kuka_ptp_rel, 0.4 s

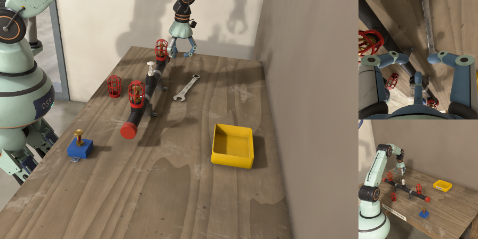R joints -25 39 72 -2 62 83, 528 262 957, -3 2 -100, 54 -84 -3, 43, tips 0 -30 133, 26 15 133, -26 15 133. Torso joints 268. Base. Camera 697 -987 1471, -10 83 -55, 99 16 7

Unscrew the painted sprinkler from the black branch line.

PTP_REL {A1 3.32, A2 -13.35, A3 16.78, A4 -0.39, A5 -4.62, A6 23.26}
GRIP(42.6)
